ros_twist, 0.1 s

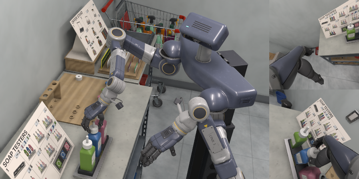R 499 -61 188, 0 0 -100, 98 18 0, 35, tips 15 22 124, 24 71 125, 6 71 125, -10 42 56, -22 41 51. L 348 350 381, 0 0 -100, -100 0 0, 96, tips 15 12 123, 21 -106 124, 4 -106 125, -13 -107 122, -28 -104 102. Base. Camera 745 1159 1286, -27 -77 -57, -95 29 6

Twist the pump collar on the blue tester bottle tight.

right_twist: {linear: {x: -0.003, y: 0.004, z: 0.001}, angular: {x: 0.01, y: 0.01, z: -1.91}}
right_gripper: {position: 0.020}
right_thumb: {thumb_x: 0.000, thumb_y: 0.000, thumb_z: 0.000}
right_index: {index_x: 0.000, index_y: 0.000, index_z: 0.000}
right_middle: {middle_x: 0.000, middle_y: 0.000, middle_z: 0.000}
right_ring: {ring_x: 0.000, ring_y: 0.000, ring_z: 0.000}
right_little: {little_x: 0.000, little_y: 0.000, little_z: 0.000}
left_twist: {linear: {x: 0.000, y: 0.000, z: 0.000}, angular: {x: 0.00, y: 0.00, z: 0.00}}
left_gripper: {position: 0.096}
left_thumb: {thumb_x: 0.000, thumb_y: 0.000, thumb_z: 0.000}
left_index: {index_x: 0.000, index_y: 0.000, index_z: 0.000}
left_middle: {middle_x: 0.000, middle_y: 0.000, middle_z: 0.000}
left_ring: {ring_x: 0.000, ring_y: 0.000, ring_z: 0.000}
left_little: {little_x: 0.000, little_y: 0.000, little_z: 0.000}
cmd_vel: {linear: {x: 0.000, y: 0.000}, angular: {z: 0.00}}
